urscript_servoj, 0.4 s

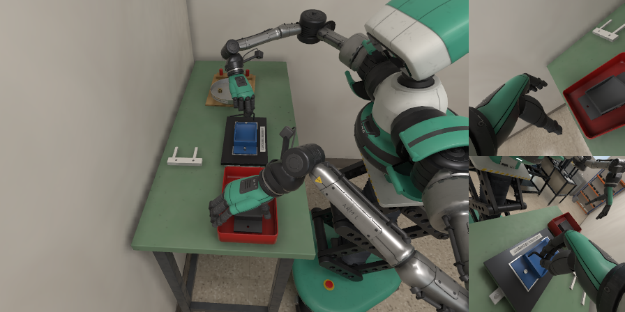R joints 114 55 -106 90 139 -81 -87, 470 -187 106, -2 7 -100, -42 90 7, 0, tips 16 39 124, 24 55 126, 7 53 125, -10 43 56, -22 41 51. L joints 93 83 -67 129 73 -78 46, 464 278 168, 0 0 -100, -100 1 0, 96, tips 15 10 124, 21 -102 125, 4 -104 125, -12 -104 121, -28 -102 104. Torso joints 211. Base. Camera 448 622 695, 6 -70 -71, -100 -7 -2
servoj([1.9823, 0.9642, -1.8534, 1.5735, 2.4317, -1.4074, -1.5149]) # right
rq_move(255) # right
set_thumb([0.016, 0.039, 0.124]) # right
set_index([0.024, 0.055, 0.126]) # right
set_middle([0.007, 0.053, 0.125]) # right
set_ring([-0.010, 0.043, 0.056]) # right
set_little([-0.022, 0.041, 0.051]) # right
servoj([1.6237, 1.4447, -1.1628, 2.2504, 1.2816, -1.3562, 0.8053]) # left
rq_move(0) # left
set_thumb([0.015, 0.010, 0.124]) # left
set_index([0.021, -0.102, 0.125]) # left
set_middle([0.004, -0.104, 0.125]) # left
set_ring([-0.012, -0.104, 0.121]) # left
set_little([-0.028, -0.102, 0.104]) # left
set_torso([0.211])
set_base([0.000, 0.000, 0.0000])

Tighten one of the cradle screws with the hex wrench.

servoj([2.1409, 1.2340, -1.9845, 1.9743, 2.0922, -0.8642, -0.6547]) # right
set_thumb([0.016, 0.055, 0.118]) # right
set_index([0.022, 0.047, 0.123]) # right
set_middle([0.006, 0.044, 0.121]) # right
servoj([1.6223, 1.4452, -1.1640, 2.2504, 1.2797, -1.3545, 0.8052]) # left
set_thumb([0.015, 0.011, 0.124]) # left
set_index([0.021, -0.103, 0.126]) # left
set_middle([0.004, -0.103, 0.126]) # left
set_little([-0.028, -0.103, 0.103]) # left
set_base([0.000, 0.000, 0.0001])
